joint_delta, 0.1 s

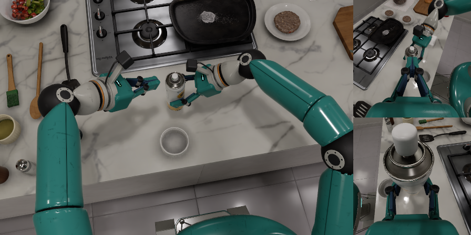R joints -17 39 78 38 53 -88, 567 83 160, 8 79 -60, 99 -11 0, 51. L joints 0 13 81 33 67 103, 537 143 302, 34 -74 -57, -91 -42 0, 0. Torso joints 503. Camera 200 142 954, 35 -6 -94, -17 -98 0

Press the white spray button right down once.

R500499501500500500490 L469521487492477524501
